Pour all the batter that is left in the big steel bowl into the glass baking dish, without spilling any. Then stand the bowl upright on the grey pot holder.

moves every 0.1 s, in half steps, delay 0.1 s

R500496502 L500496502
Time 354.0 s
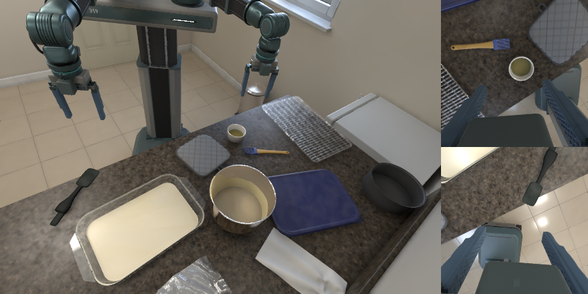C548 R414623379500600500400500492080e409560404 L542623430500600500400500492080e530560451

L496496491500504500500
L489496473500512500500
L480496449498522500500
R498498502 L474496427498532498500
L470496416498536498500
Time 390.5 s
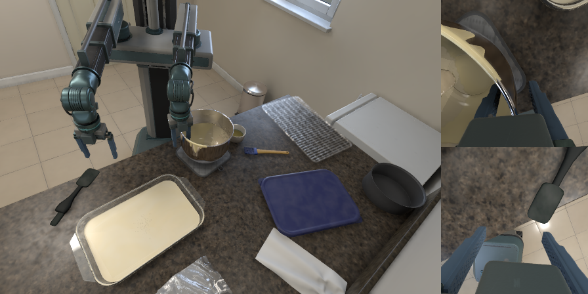C548 R414669379500600500400500492080e409606404 L479669403503600501406503466040e476606427

hold
hold
hold
hold
hold
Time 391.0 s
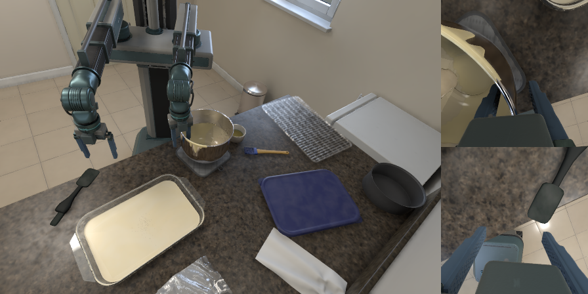C548 R414669379500600500400500492080e409606404 L479669403503600501406503466040e476606427

R500492502 L497492504
R500482502e500484500 L497482504e498484500
R500468502e500470500 L500468502e500470498
R500454502e500460500 L500454502e501460496
R500442502e500454500 L500442502e500454498
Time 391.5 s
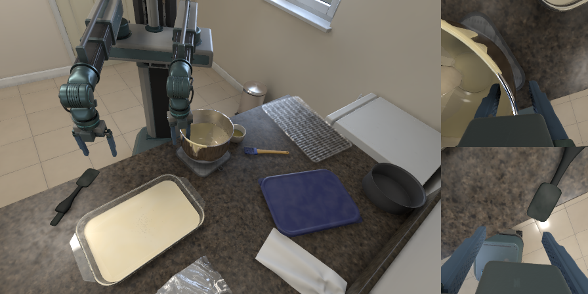C548 R414664379500600500400500492080e409601404 L479664403503600501406503466040e476601427

R500436502e500454500 L500436502e498454498
R500436502e500454500 L500436502e498454498
R500438502e500454500 L500438502e500454498
R500438502e500454500 L500438502e500454498
R500438502e500454500 L500438502e500454498
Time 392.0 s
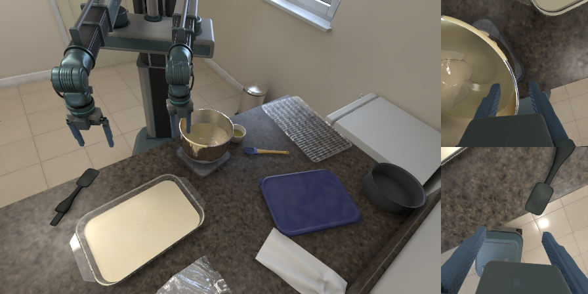C548 R414651379500600500400500492080e409588404 L479651403504600501406504466040e476588427

R500438502e500454500 L500438502e500454498
R500438502e500454500 L500438502e500454498
R500438502e500454500 L500438502e500454498
R502440502e500454500 L500440502e500454498
R502448502e500454500 L500448502e500454498
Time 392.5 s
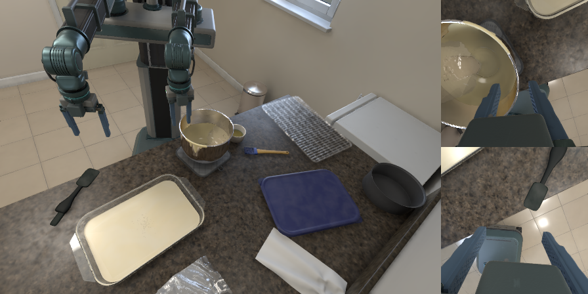C548 R414640379500600500400500492080e409578404 L479640403504600501406504466040e476578427

R500462502e500464500 L502462502e502464498
R500480502e500484500 L502480502e500484498
hold
hold
hold
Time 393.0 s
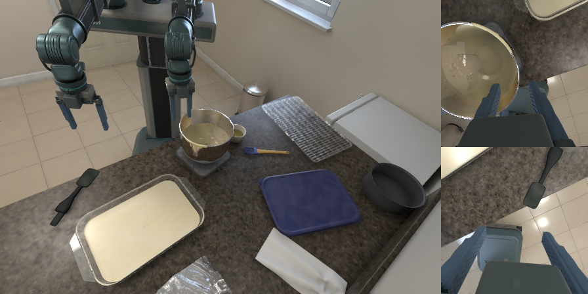C548 R414634379500600500400500492080e409571404 L479634403503600501406503466040e476571427

hold
hold
hold
hold
hold
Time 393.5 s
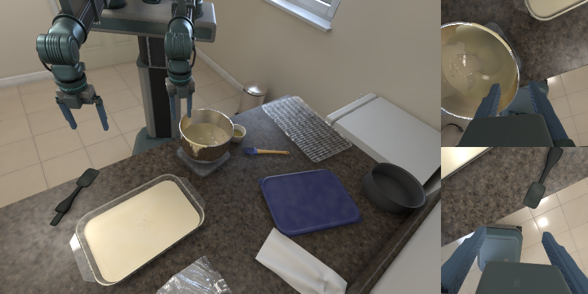C548 R414634379500600500400500492080e409571404 L479634403503600501406504466040e476571427

hold
hold
hold
hold
hold
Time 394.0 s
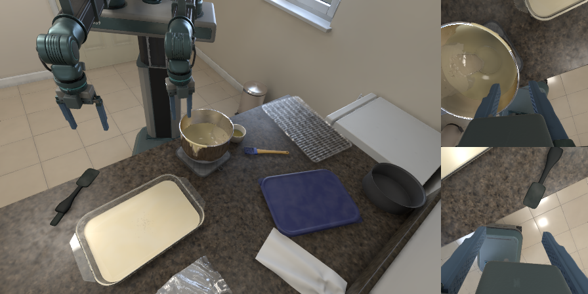C548 R414634379500600500400500492080e409571404 L479634403503600501406504466040e476571427

hold
hold
hold
hold
hold
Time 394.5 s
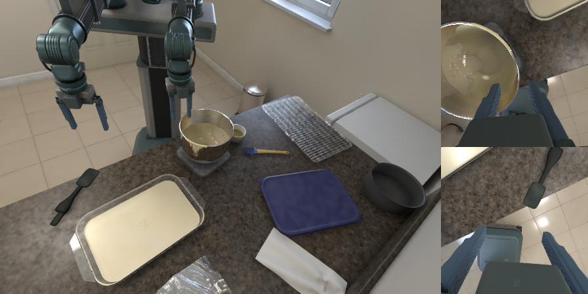C548 R414634379500600500400500492080e409571404 L479634403503600501406504466040e476571427

done
